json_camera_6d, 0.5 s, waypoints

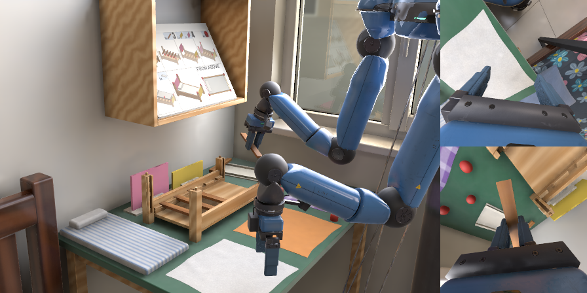R 120 -2 1703, -26 86 44, -92 -7 -39, 21. L 109 266 1078, -2 96 29, 10 29 -95, 94. Base. Camera 1399, 2 -96 -29
{"right": {"position": [0.120, -0.002, 1.703], "rotation": [0.307, 0.505, -0.806, -0.917, -0.071, -0.394], "gripper": 0.021}, "left": {"position": [0.109, 0.266, 1.078], "rotation": [0.994, -0.010, 0.106, 0.104, 0.293, -0.950], "gripper": 0.094}, "base": [0.000, 0.000, 0.000]}

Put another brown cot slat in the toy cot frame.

{"right": {"position": [0.066, 0.021, 1.629], "rotation": [0.676, 0.452, -0.582, -0.701, 0.151, -0.697], "gripper": 0.019}, "left": {"position": [0.109, 0.266, 1.078], "rotation": [0.994, -0.009, 0.106, 0.104, 0.294, -0.950], "gripper": 0.094}, "base": [0.000, 0.000, 0.000]}
